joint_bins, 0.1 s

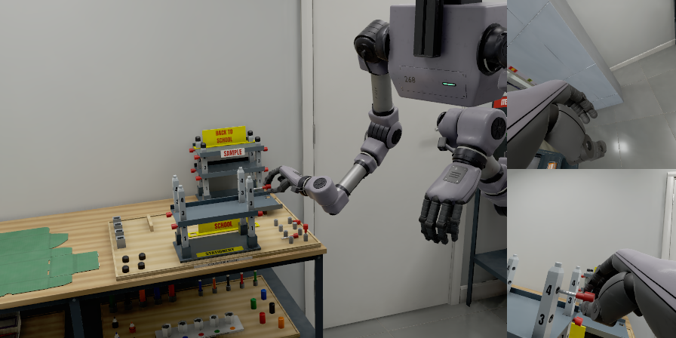R joints -29 11 87 -80 -86 146, 225 -510 1071, 30 -76 -57, -30 -64 70, 12, tips 15 33 124, 22 61 125, 5 60 125, -12 43 56, -28 40 51. L joints 13 12 127 11 -102 7, 480 310 1250, 0 0 -100, -100 0 0, 38, tips 15 -21 124, 23 -73 125, 5 -73 125, -13 -74 122, -34 -74 109. Torso joints 726. Base. Camera 1428 912 1738, -59 -74 -31, -77 63 -4

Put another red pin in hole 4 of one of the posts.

129 129 127 129 128 127 0 128 128 128 128 128 128 128 128 128 128 128 128 128 128 128 128 128 128 128 128 128 100 128 128 128 128 128 128 128 128 128 128 128 128 128 128 128 128 128 128 128
